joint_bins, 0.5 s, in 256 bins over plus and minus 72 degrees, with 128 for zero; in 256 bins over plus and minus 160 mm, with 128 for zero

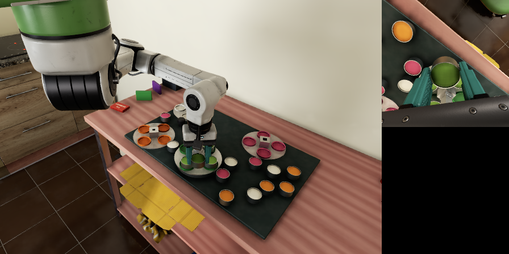R joints -50 78 104 133 -72 -88 -135, 595 -77 140, 0 0 -100, -77 64 0, 47. Torso joints 521. Base. Camera 165 -450 684, 58 55 -59, 70 -71 2

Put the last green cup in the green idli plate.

89 134 125 124 121 132 162 110 128 128 128 128
